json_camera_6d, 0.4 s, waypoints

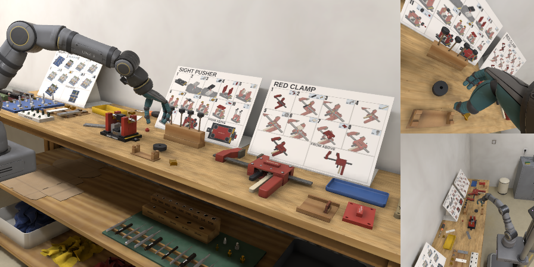R -149 -45 1162, -8 95 29, 89 -6 45, 41, tips 12 13 105, 20 66 106, 6 66 105. Base. Camera 422, 7 -96 -28
{"arm": {"position": [-0.149, -0.045, 1.162], "rotation": [-0.443, -0.291, 0.848, 0.893, -0.060, 0.446], "gripper": 0.041, "thumb": [0.012, 0.013, 0.105], "index": [0.020, 0.066, 0.106], "middle": [0.006, 0.066, 0.105]}, "base": [0.000, 0.000, 0.000]}

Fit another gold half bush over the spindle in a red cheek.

{"arm": {"position": [-0.086, -0.004, 1.098], "rotation": [-0.278, -0.294, 0.915, 0.957, -0.006, 0.288], "gripper": 0.041, "thumb": [0.013, 0.013, 0.105], "index": [0.020, 0.066, 0.106], "middle": [0.006, 0.066, 0.105]}, "base": [0.000, 0.000, 0.000]}
